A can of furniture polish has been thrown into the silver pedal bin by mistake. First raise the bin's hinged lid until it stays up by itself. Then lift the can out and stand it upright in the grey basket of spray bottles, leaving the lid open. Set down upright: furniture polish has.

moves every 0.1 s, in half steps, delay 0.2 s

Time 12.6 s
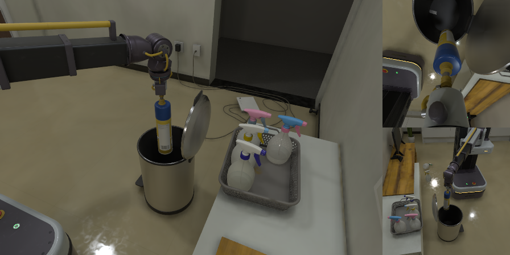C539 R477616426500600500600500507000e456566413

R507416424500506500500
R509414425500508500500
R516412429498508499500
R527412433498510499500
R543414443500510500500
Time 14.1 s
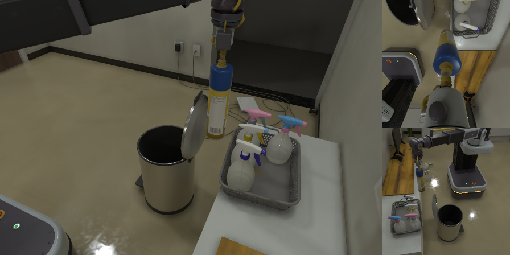C539 R523565391500600500599500484000e497522384

R613494506500506500500
R610498507501508498500
R611500506501508498500
R609504507500508500500
R602508508500508500500
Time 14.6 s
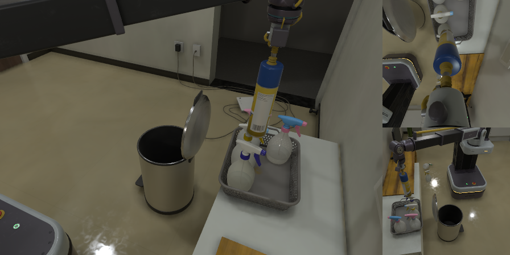C539 R553564392500600500597500477000e527519386

R576514505
R549516504
R523510502
hold
R500496500
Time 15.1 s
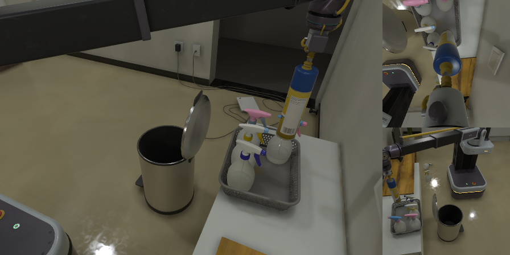C539 R574568394500600500596500473000e550522387

hold
hold
hold
R497524497
R497554492
R498580490
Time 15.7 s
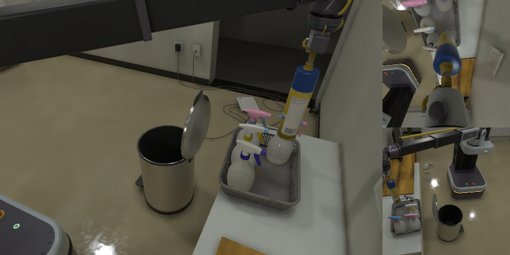C539 R574568394500600500596500473000e551522388

R497588492
R498600495
R499604497
R500604500
R500602500
